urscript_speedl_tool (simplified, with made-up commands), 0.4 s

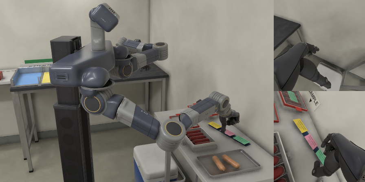R 429 622 1099, 17 99 1, 60 -11 79, 28, tips 16 17 107, 16 77 107, 6 43 74, -10 40 66, -21 39 60. L 53 493 1714, 40 84 -36, -50 -13 -85, 96, tips 15 12 123, 21 -106 124, 4 -106 125, -13 -107 122, -28 -104 102. Base. Camera 694, 0 36 93, 100 1 0

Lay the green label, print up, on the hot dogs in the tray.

right: speedl(in_tool([-0.114, 0.043, 0.080, 0.20, 0.14, 0.62]), a=5)
right: rq_move(179)
right: set_thumb([0.000, 0.000, 0.000])
right: set_index([0.000, 0.000, 0.000])
right: set_middle([0.000, 0.000, 0.000])
right: set_ring([0.000, 0.000, 0.000])
right: set_little([0.000, 0.000, 0.000])
left: speedl(in_tool([0.000, 0.000, 0.000, 0.00, 0.00, 0.00]), a=5)
left: rq_move(0)
left: set_thumb([0.000, 0.000, 0.000])
left: set_index([0.000, 0.000, 0.000])
left: set_middle([0.000, 0.000, 0.000])
left: set_ring([0.000, 0.000, 0.000])
left: set_little([0.000, 0.000, 0.000])
set_base([0.000, 0.000, 0.000])
